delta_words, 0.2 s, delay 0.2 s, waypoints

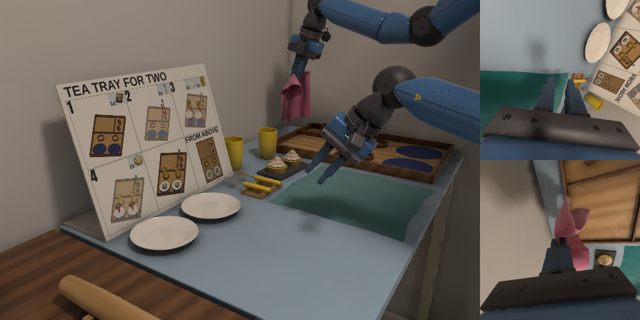R 177 187 1337, -25 95 17, 78 31 -54, 3. L 159 304 795, -50 82 27, -72 -57 39, 22. Base. Camera 411, 0 33 94, 100 0 0

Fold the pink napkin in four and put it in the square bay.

R right 1 up 1 tipaway 0 open 2 L right 0 B500500500
